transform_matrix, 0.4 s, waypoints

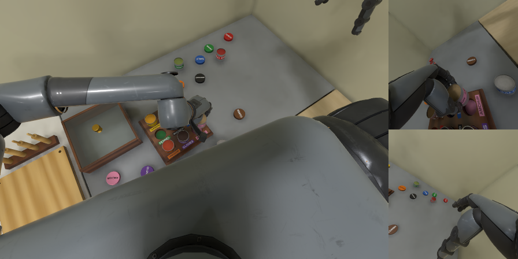R 338 -503 403, 0 0 -100, 100 0 0, 96, tips 17 -13 122, 29 106 123, 6 107 125, -13 40 67. L 333 -144 112, 1 0 -100, -53 85 -1, 39, tips 16 -18 123, 26 -74 125, 6 -72 125, -13 -41 58. Base. Head -23 69. Camera 102 -22 670, 33 -14 -93, -39 -92 0
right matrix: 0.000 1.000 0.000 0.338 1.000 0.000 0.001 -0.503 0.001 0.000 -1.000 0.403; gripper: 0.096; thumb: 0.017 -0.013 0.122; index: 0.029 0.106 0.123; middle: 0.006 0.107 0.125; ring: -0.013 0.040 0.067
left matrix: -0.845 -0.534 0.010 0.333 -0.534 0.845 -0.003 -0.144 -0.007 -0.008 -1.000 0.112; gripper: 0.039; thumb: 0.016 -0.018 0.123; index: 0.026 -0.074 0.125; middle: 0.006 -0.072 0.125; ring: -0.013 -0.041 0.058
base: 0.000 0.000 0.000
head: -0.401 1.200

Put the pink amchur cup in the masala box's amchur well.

right matrix: 0.000 1.000 0.000 0.338 1.000 0.000 0.000 -0.503 0.000 0.000 -1.000 0.403
left matrix: -0.846 -0.534 0.007 0.329 -0.534 0.846 0.003 -0.129 -0.007 -0.002 -1.000 0.094; gripper: 0.025; thumb: 0.018 -0.030 0.122; index: 0.025 -0.067 0.124; middle: 0.006 -0.067 0.123
base: 0.000 0.000 -0.001
